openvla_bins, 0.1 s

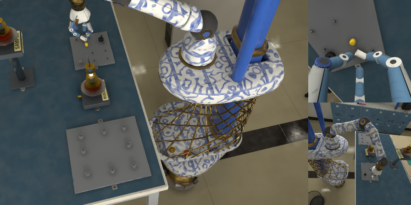R -329 -325 1649, -4 57 82, -81 -50 31, 32, tips 0 -24 146, 20 12 147, -20 12 147. Base. Camera 2028, 3 -58 -82

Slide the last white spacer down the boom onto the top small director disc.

128 129 130 128 128 128 57 128 128 128 128 128 128 128 128 128 128 128 128
